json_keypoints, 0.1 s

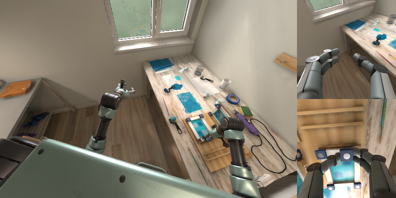R 422 -331 85, -1 1 -100, -48 88 2, 26, tips 0 -21 144, 12 22 146, -12 22 146. L 559 272 295, 87 6 -49, -3 -98 -17, 34, tips 0 26 145, 12 -25 146, -12 -25 146. Base. Head 14 52. Camera 126 18 786, 60 15 -79, 24 -97 0
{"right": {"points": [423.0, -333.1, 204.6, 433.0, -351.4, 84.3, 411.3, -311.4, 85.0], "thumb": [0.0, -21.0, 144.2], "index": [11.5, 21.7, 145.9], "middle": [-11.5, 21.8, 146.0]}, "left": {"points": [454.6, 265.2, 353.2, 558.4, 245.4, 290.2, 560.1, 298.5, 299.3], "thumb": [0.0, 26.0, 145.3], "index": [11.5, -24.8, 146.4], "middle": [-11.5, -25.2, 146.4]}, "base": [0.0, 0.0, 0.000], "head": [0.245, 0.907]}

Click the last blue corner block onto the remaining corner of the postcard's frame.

{"right": {"points": [422.5, -302.2, 204.8, 428.8, -313.3, 84.4, 413.9, -286.0, 85.2], "thumb": [0.0, 6.1, 131.2], "index": [11.5, -2.2, 137.0], "middle": [-11.5, -2.1, 137.0]}, "left": {"points": [454.5, 265.7, 353.0, 558.2, 245.6, 290.0, 560.0, 299.0, 299.2], "thumb": [0.0, 26.3, 145.2], "index": [11.5, -25.5, 146.4], "middle": [-11.5, -25.5, 146.9]}, "base": [0.0, 0.1, 0.000]}
